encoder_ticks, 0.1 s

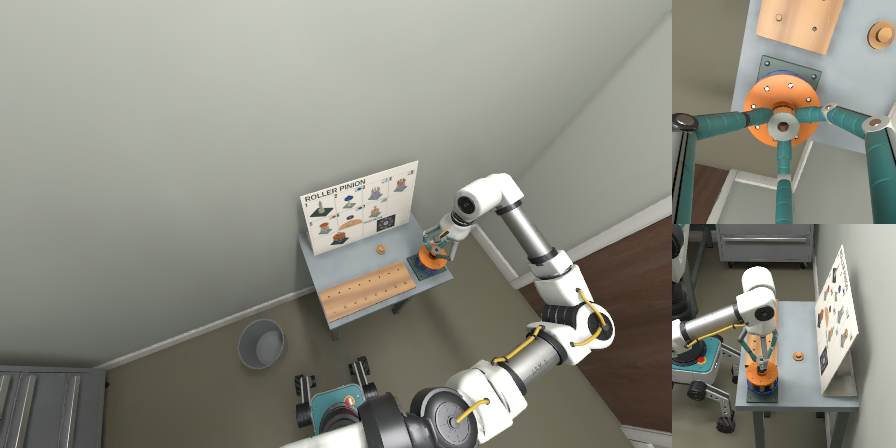R joints 97 81 -68 99 -87 109 -154, 473 -443 935, 0 0 -100, 99 -13 0, 25, tips 0 -19 199, 16 10 199, -16 10 199. Torso joints 218. Base. Camera 194 -27 1724, 50 -12 -86, -24 -97 -1
3154,2967,1275,3173,1054,3291,293,25,0,-19,199,16,10,199,-16,10,199,218,0,0,2048

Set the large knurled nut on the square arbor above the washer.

3153,2970,1275,3170,1047,3289,262,10,0,-7,195,0,-1,193,0,-1,193,218,0,0,2048
